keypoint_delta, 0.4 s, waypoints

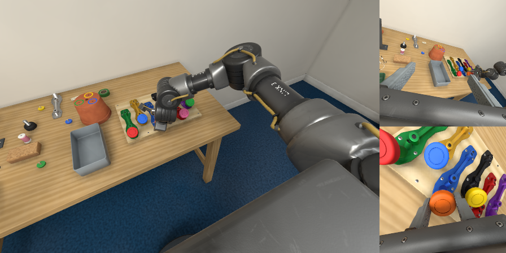R -142 570 518, -27 82 51, 15 -49 86, 47. L -530 273 69, 3 31 95, 97 -25 5, 110. Base. Camera 624, 0 76 65, 100 0 0

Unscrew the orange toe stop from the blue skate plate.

R498499499550497530453503470 L499501501500499499500499499 B500500500
